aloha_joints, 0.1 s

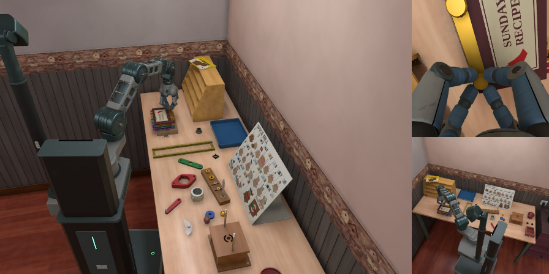R joints 8 21 46 68 0 66 -70, 655 -260 102, 0 0 -100, 75 66 0, 19, tips 0 -19 157, 20 0 157, 0 19 157, -18 0 157. Torso joints 582. Base. Camera -1056 -432 1184, 79 -2 -61, -2 -100 1
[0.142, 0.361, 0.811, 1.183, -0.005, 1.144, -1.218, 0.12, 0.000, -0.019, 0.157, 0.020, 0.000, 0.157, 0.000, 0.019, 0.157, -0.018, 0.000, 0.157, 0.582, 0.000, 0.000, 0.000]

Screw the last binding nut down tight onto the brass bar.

[0.083, 0.438, 0.831, 1.156, -0.002, 1.151, -0.775, 0.03, 0.000, -0.015, 0.156, 0.012, 0.000, 0.154, 0.001, 0.013, 0.154, -0.010, 0.000, 0.154, 0.582, 0.000, 0.000, 0.000]
